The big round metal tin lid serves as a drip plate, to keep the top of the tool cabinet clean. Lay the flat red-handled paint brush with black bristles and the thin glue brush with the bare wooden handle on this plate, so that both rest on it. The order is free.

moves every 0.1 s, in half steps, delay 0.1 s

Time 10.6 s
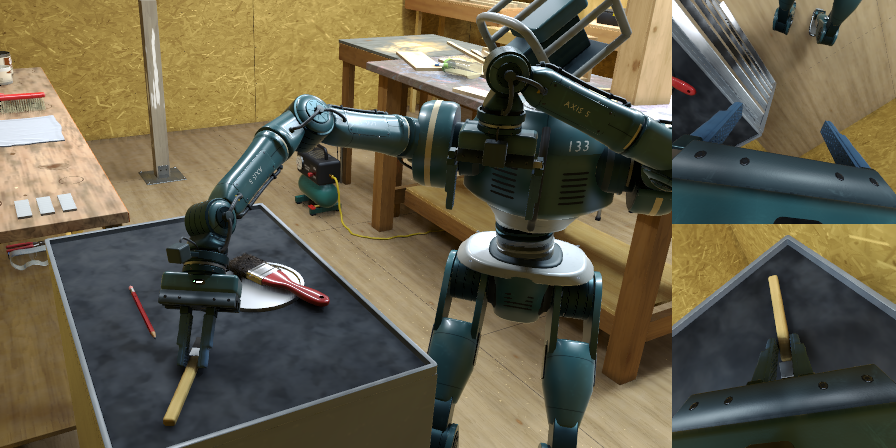C525 R453649443497574433400500505016e488586544 L562604487500600500596500471110e630580484

hold
hold
R500476500500498500500
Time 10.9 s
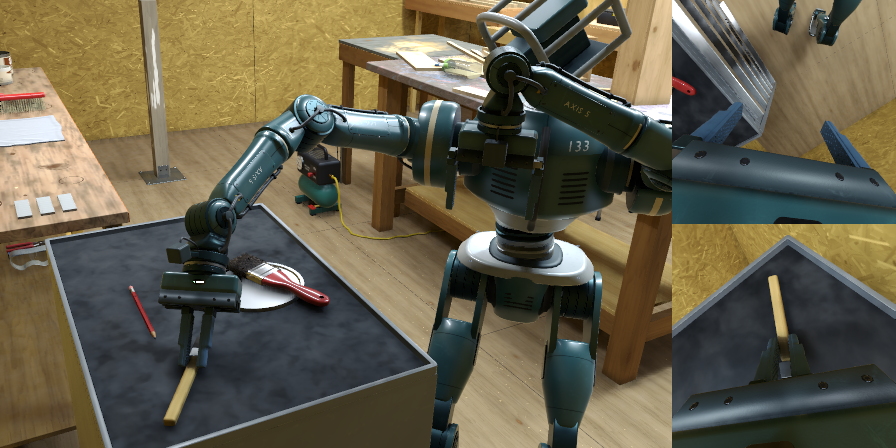C525 R453649443497574433400500505015e488586544 L562604487500600500596500471110e630580484

R502448502500494500500
R503430515500484500500
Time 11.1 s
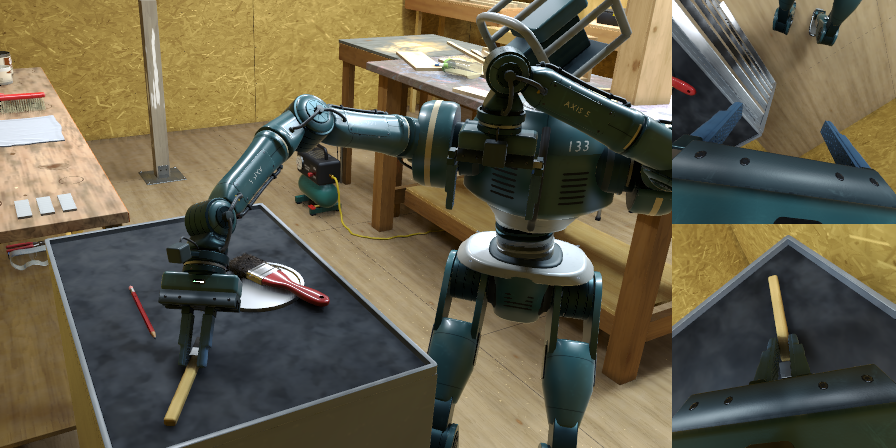C525 R453648443497574433400500505015e488586544 L562604486500600500596500471110e630580484

R509432530500472500500
R511450551500464500500
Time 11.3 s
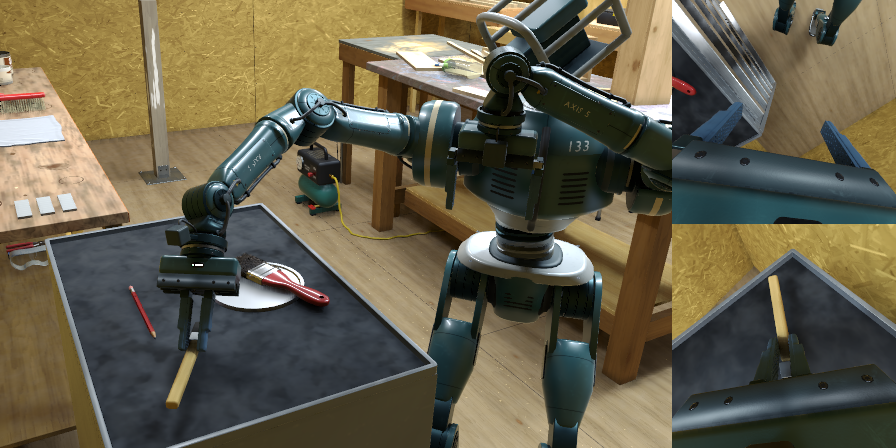C525 R454641444500574433400500500015e488583546 L562604486500600500596500471110e630580484

R516472570500462500500
R518490580502462500500
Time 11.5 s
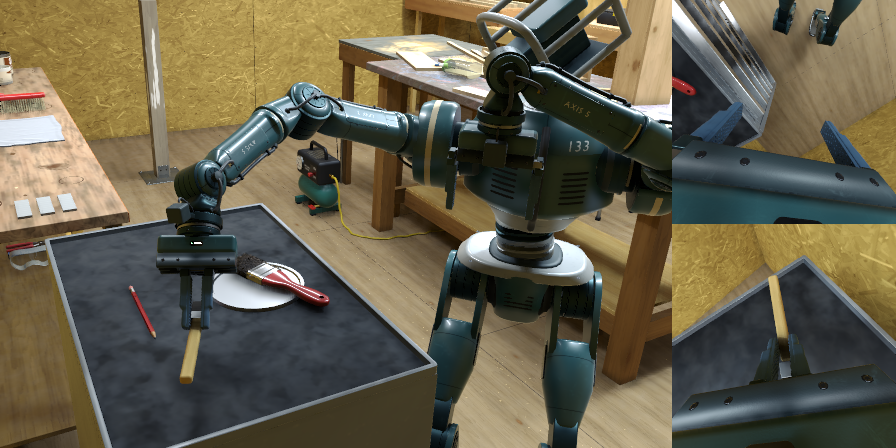C525 R455635449508574433401500487015e485582551 L562604486500600500596500471110e630580484

R518498582502462500500
R517504584500462500500
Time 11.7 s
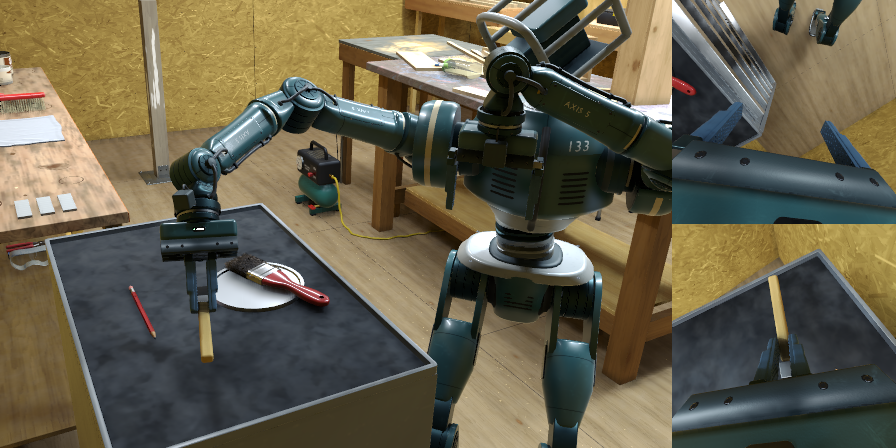C525 R456633457517574435403499474015e482581558 L562604487500600500596500471110e630580484

R519506587500462498500
R519504587502462498500
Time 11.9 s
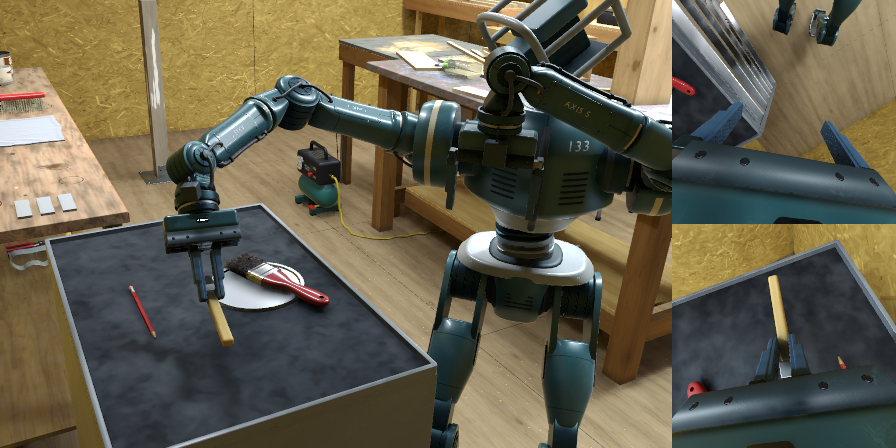C525 R458633466525574438408499461015e480582565 L562604486500600500596500471110e630580484

R517504586502462500500
R517506586502462500500
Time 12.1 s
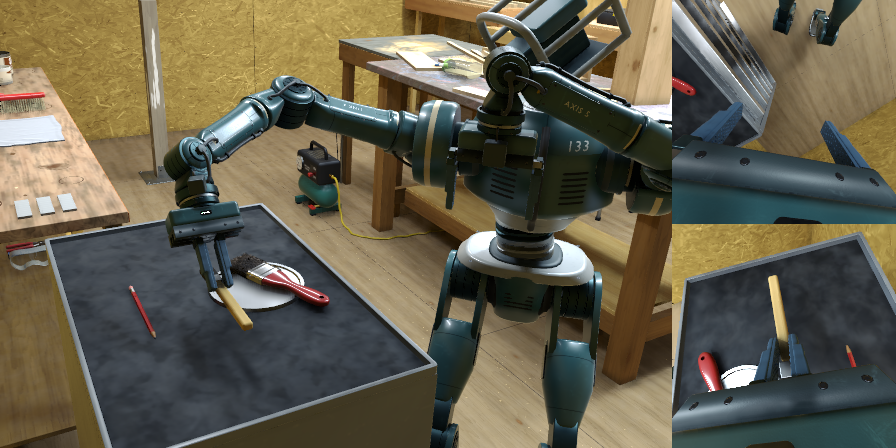C525 R460633475534574442414499449015e478583572 L562604487500600500596500471110e630580484

R517512586502462500500
R516524578502462498500
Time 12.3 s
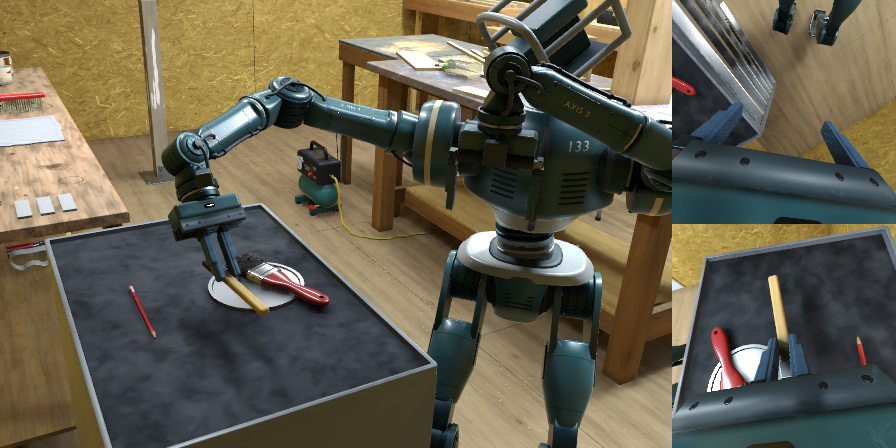C525 R462634483541574447421499438015e476585577 L562604487500600500596500471110e630580484

R513538565502468498500
R507548542502480498500
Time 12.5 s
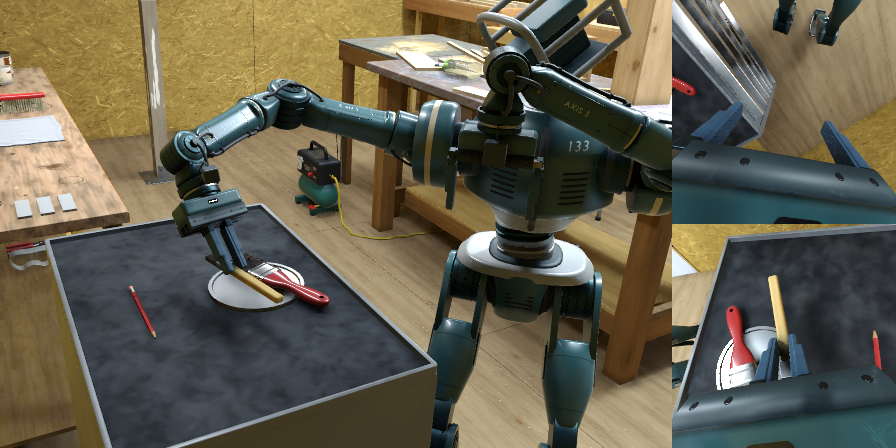C525 R463635492547575453430499428015e476587582 L562604487500600500596500471110e630580484

R502546521500492500500
R501530506
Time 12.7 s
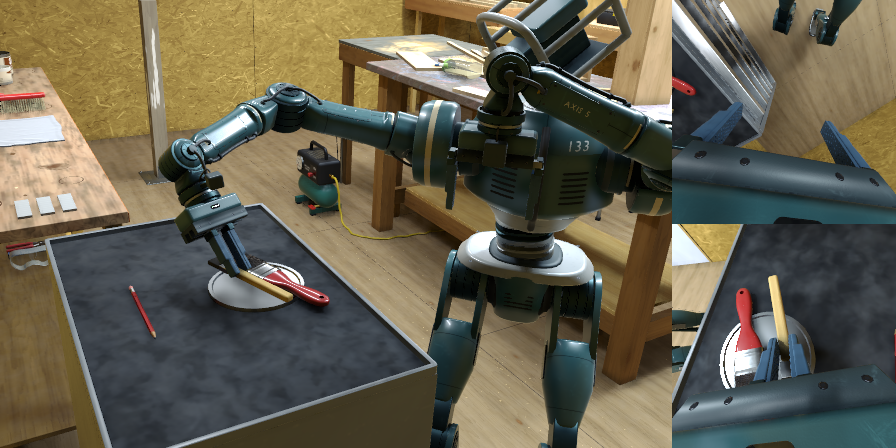C525 R464640497552574458437500423015e475590583 L562604487500600500596500471110e630580484

hold
hold
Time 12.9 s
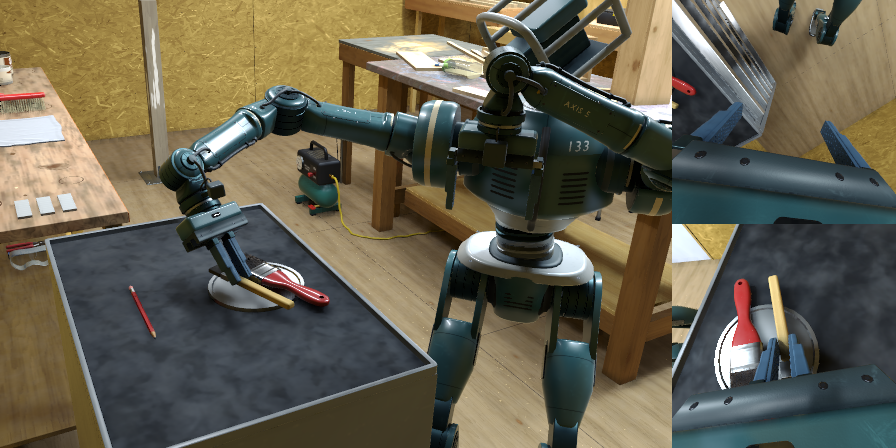C525 R464644498552574458437500422015e475591584 L562604487500600500596500471110e630580484

hold
R500502498
R502506498
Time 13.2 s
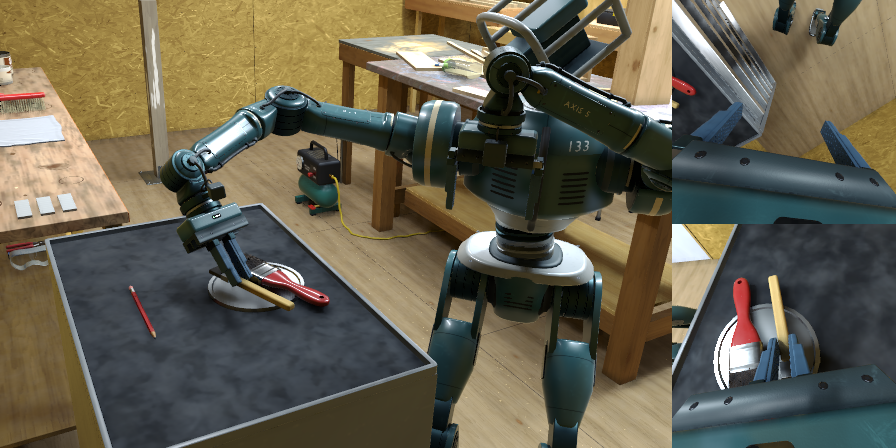C525 R464644498552574458437500422015e475591584 L562604487500600500596500471110e630580484

R504510499
R504512499
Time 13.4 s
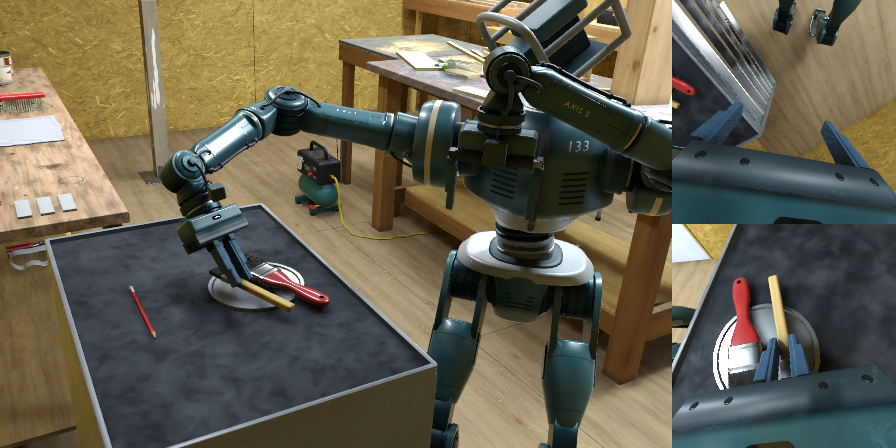C525 R464644497552574458437500422015e475591584 L562604487500600500596500471110e630580484

R502510498
R502510498
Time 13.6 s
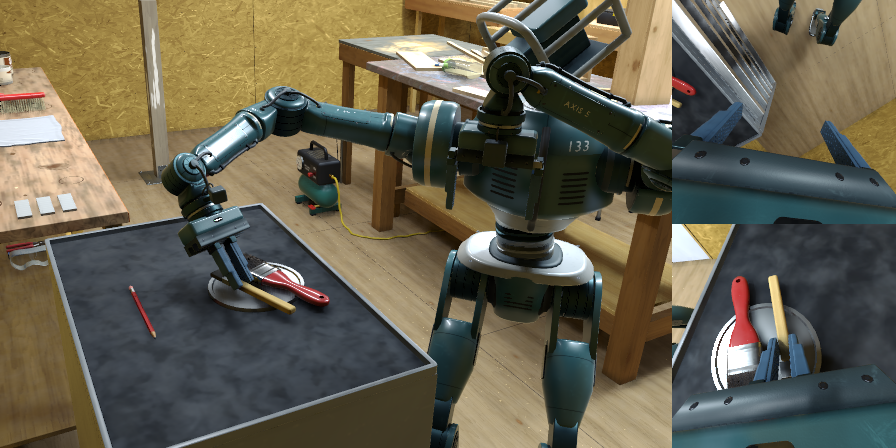C525 R465646497552574458437500422015e475591584 L562604487500600500596500471110e630580484

R502510498
R502514498502500500500
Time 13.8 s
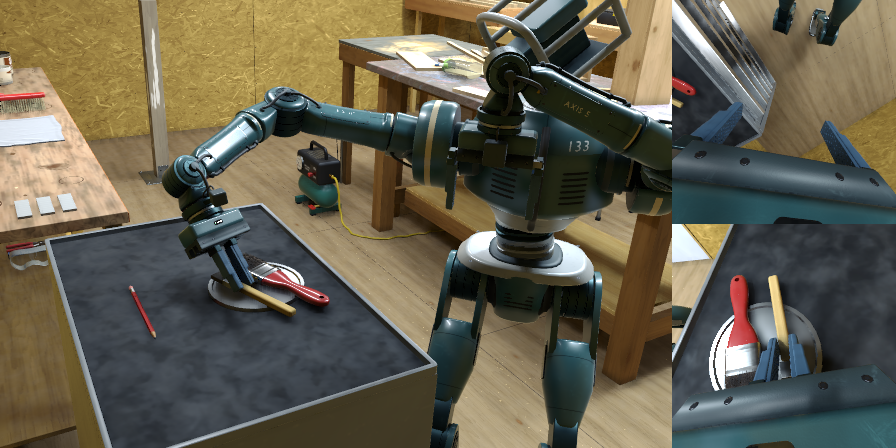C525 R465646497552574458437500422015e475591584 L562604487500600500596500471110e630580484

R500498500502500500500
hold
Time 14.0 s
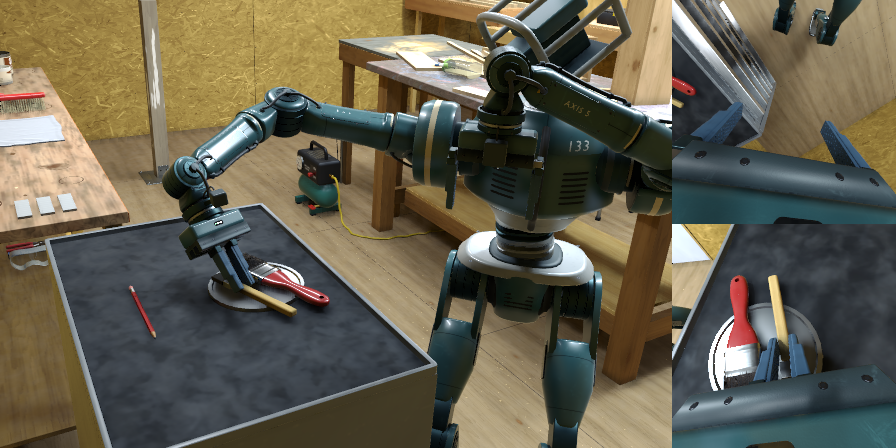C525 R465647497552574457437499422015e475591583 L562604487500600500596500471110e630580484

hold
hold
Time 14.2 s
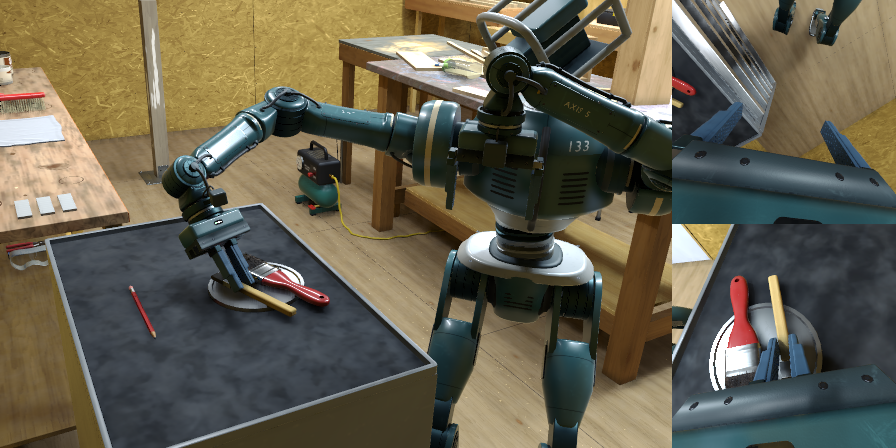C525 R465646497552574458437500422015e475591584 L562604486500600500596500471110e630580484

R500500500
hold
R500500500500500500515
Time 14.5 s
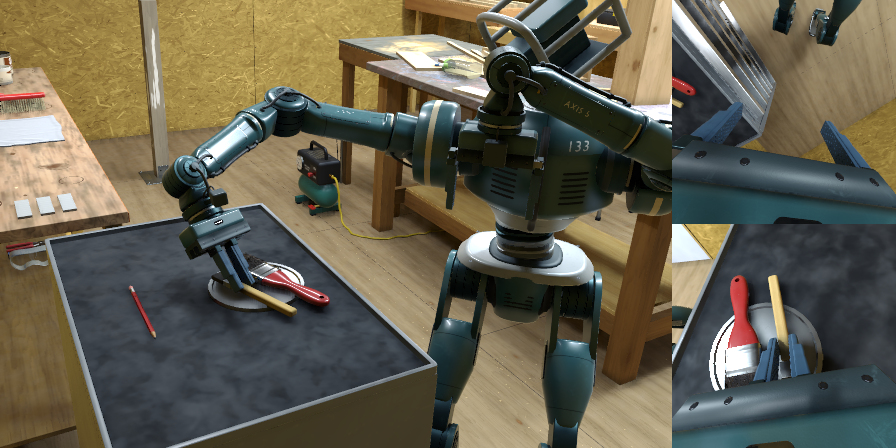C525 R465646497552574458437500422015e475591583 L562604487500600500596500471110e630580484

R500500500500500500514
hold
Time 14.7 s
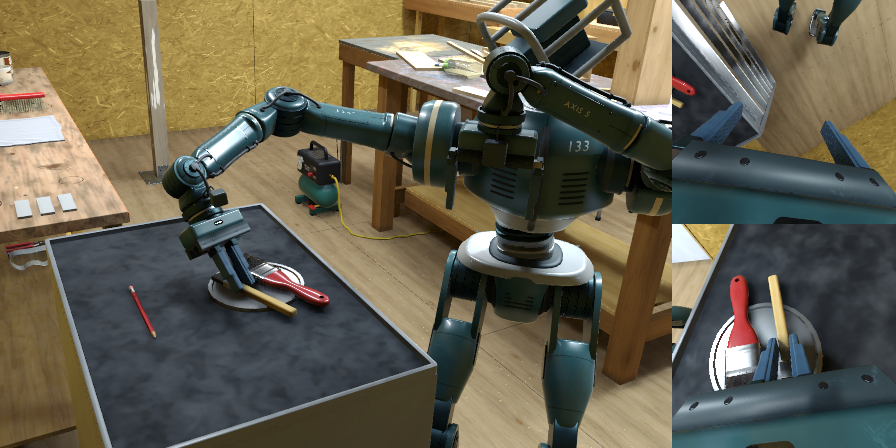C525 R465646497552574458437500422021e475591583 L562604487500600500596500471110e630580484

hold
R500488500
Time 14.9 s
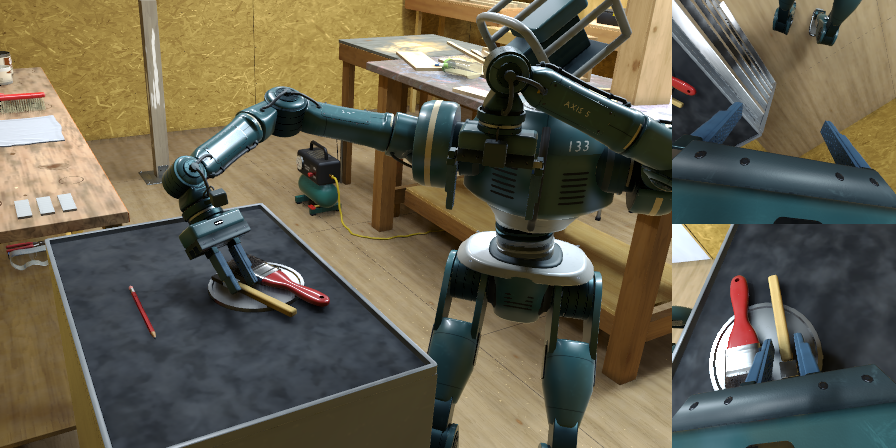C525 R465646497552574458437500422029e475591583 L562604487500600500596500471110e630580484

R500464500
R504434503
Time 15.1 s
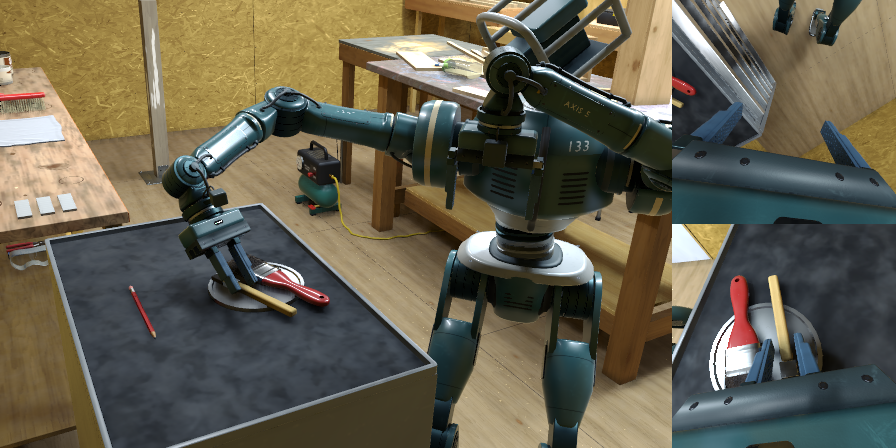C525 R465646497552574458437500422029e475591584 L562604487500600500596500471110e630580484

R509410508
R520400516
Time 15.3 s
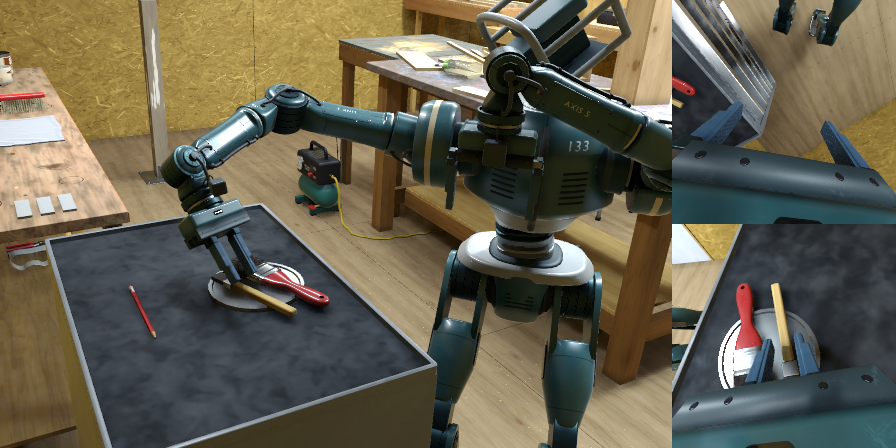C525 R465639497552574458437500422029e475589584 L562604486500600500596500471110e630580484

R532402528
R538414535
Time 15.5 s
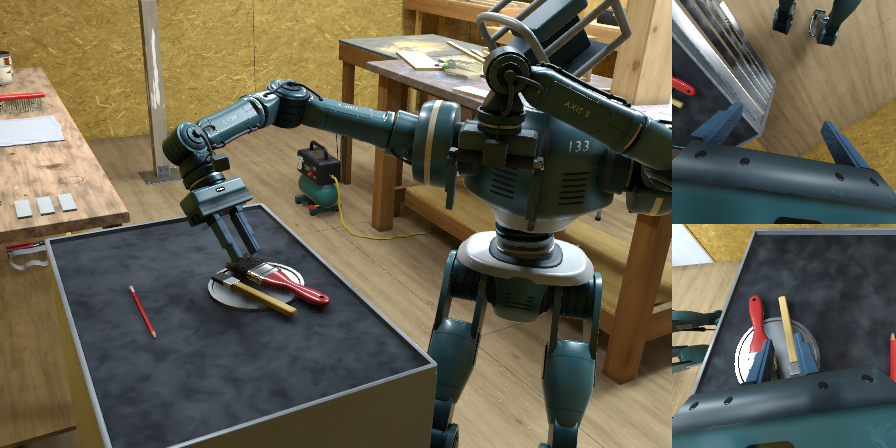C525 R467629499552574458437500422029e476587587 L562604487500600500596500471110e630580484

R536434535
R528456525
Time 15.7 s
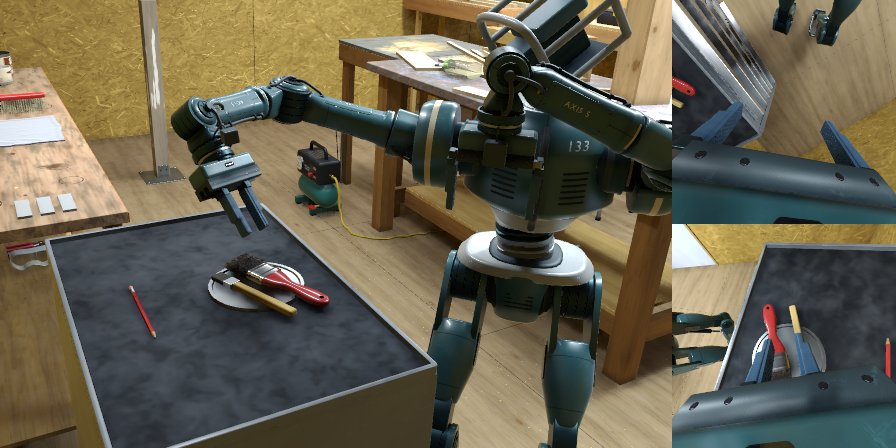C525 R471620502551575458437499422029e476587592 L562604487500600500596500471110e630580484

R514480513
hold
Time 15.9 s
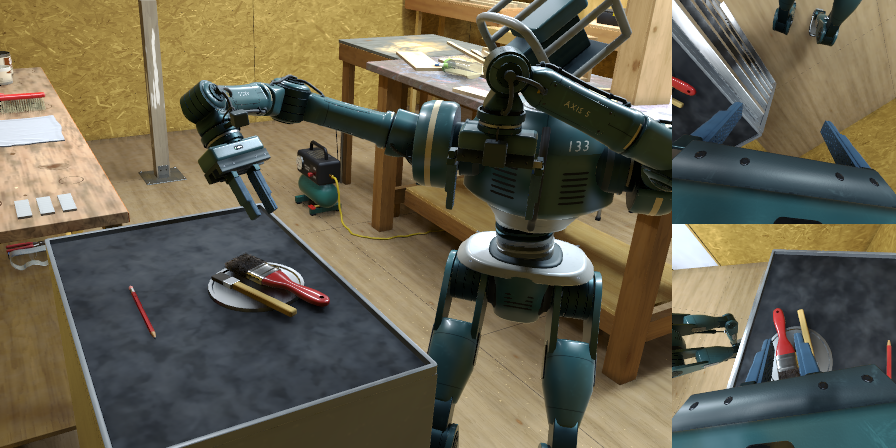C525 R474615505551575458437499423029e476588596 L562604487500600500596500471110e630580484

hold
hold
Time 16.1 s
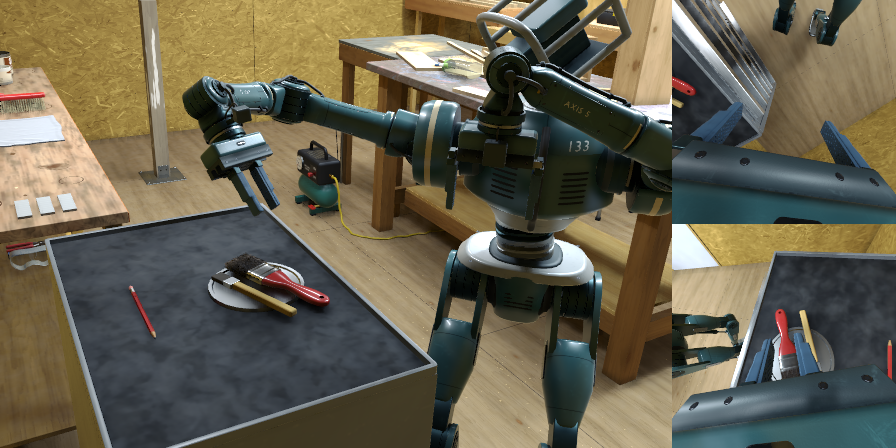C525 R474614506551575458437500423029e476589596 L562604487500600500596500471110e630580484

hold
hold
